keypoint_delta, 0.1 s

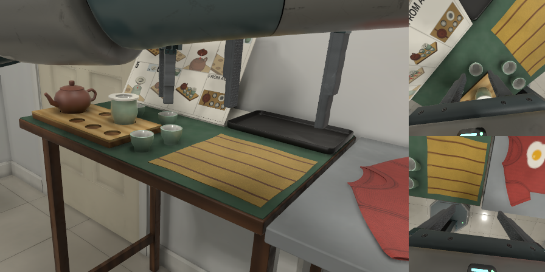R 104 112 466, 0 100 0, 81 0 -59, 128. L -87 187 845, -1 100 -1, 26 -1 -96, 66. Base. Camera 271, 2 32 95, 100 -6 0

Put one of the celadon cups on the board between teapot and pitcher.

R499500500 L504516502503500501503499501
